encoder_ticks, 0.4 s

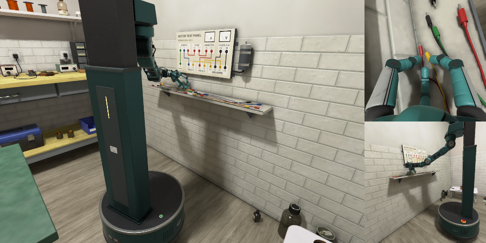R joints -26 53 39 -89 -97 -93, 651 38 836, 24 -71 -66, -22 62 -75, 22, tips 0 -19 152, 17 10 152, -17 10 152. Torso joints 501. Base. Camera -708 -665 1133, 82 44 -37, 48 -88 1
1749,2653,2495,1034,942,995,22,0,-19,152,17,10,152,-17,10,152,501,0,0,2048

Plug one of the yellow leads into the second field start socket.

1766,2649,2469,1037,950,1025,18,0,-17,152,14,8,151,-14,8,151,501,0,0,2048
